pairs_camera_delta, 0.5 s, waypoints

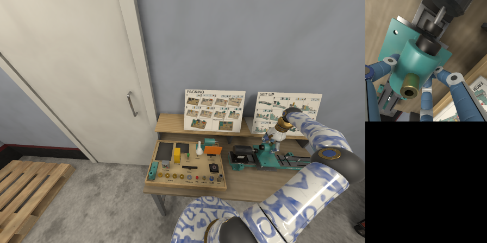R 537 149 772, -1 73 69, 6 -69 72, 28, tips 0 -53 146, 4 5 146, -6 5 146. Base. Head 4 42. Camera 812, 0 -74 -67

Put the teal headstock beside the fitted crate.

position x=-13 y=-89 z=-82 rotation rx=-1.0 ry=+0.0 rz=+0.0 grip=+12 thumb thumb_x=+0 thumb_y=+37 thumb_z=-9 index index_x=-35 index_y=-23 index_z=-37 middle middle_x=+35 middle_y=-22 middle_z=-36 | base forward=+0 left=+0 turn_left=+0.0
